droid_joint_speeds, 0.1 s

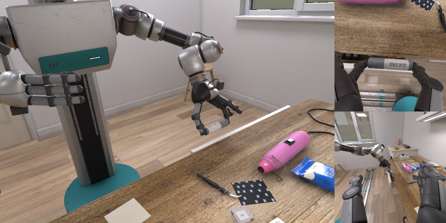R joints 30 26 -10 122 100 -69 57, 542 -85 281, 11 99 -7, 99 -11 4, 126, tips 0 -75 145, 23 74 147, 0 74 147, -23 74 147. L joints 44 55 -45 111 -133 80 -45, 582 312 46, 50 2 -86, 4 -100 0, 93, tips 0 56 145, 23 -103 129, 0 -55 147, -23 -103 129. Torso joints 608. Camera 1098 -151 434, -79 44 -43, 51 85 -7

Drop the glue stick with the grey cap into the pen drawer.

[0.00, 0.00, 0.00, -0.01, 0.00, 0.00, 0.00, 0.00, 0.000, 0.000, 0.000, 0.000, 0.000, 0.000, 0.000, 0.000, 0.000, 0.000, 0.000, 0.000, -0.03, -0.03, -0.03, -0.05, -0.05, -0.05, -0.01, 0.38, 0.000, 0.000, 0.000, 0.000, 0.000, 0.000, 0.000, 0.000, 0.000, 0.000, 0.000, 0.000, -0.001]
